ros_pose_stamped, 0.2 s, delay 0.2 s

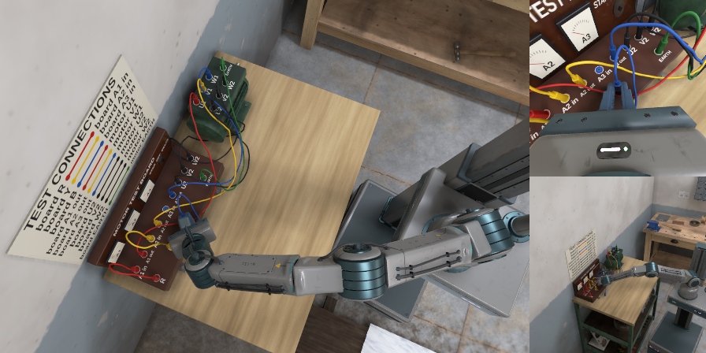R 372 -678 71, -39 -61 -69, -84 54 0, 11. Base. Camera 440 -411 1171, -25 -12 -96, -49 87 2
pose: {position: {x: 0.3721, y: -0.6776, z: 0.0710}, orientation: {x: 0.442, y: -0.805, z: 0.189, w: 0.347}}
gripper: {position: 0.0111}
base: {forward: 0.0000, left: 0.0000, turn_left: 0.000}

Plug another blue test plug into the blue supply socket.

pose: {position: {x: 0.3717, y: -0.6768, z: 0.0699}, orientation: {x: 0.444, y: -0.807, z: 0.185, w: 0.343}}
gripper: {position: 0.0231}
